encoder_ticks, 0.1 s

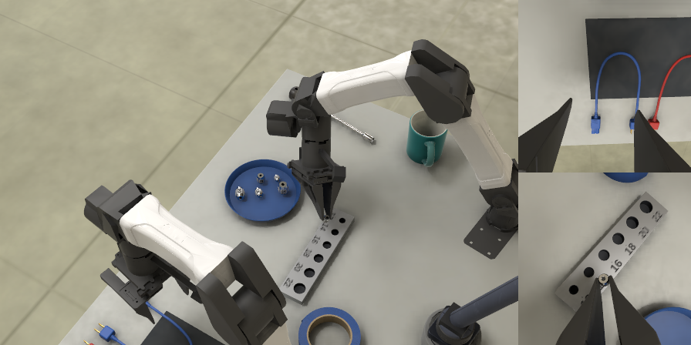R joints 24 32 89 68 58 48, 323 -54 61, -33 43 -84, 49 84 24, 13. L joints 2 26 73 82 92 -3, 398 298 119, -2 3 -100, 8 100 3, 75. Camera -162 613 1282, 43 -43 -80, -76 -65 -6
2321,2407,3064,2817,2710,2593,13,2066,2343,2881,2980,3089,2014,75

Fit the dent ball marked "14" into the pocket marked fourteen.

2307,2416,3094,2837,2678,2659,10,2066,2343,2881,2980,3089,2014,75
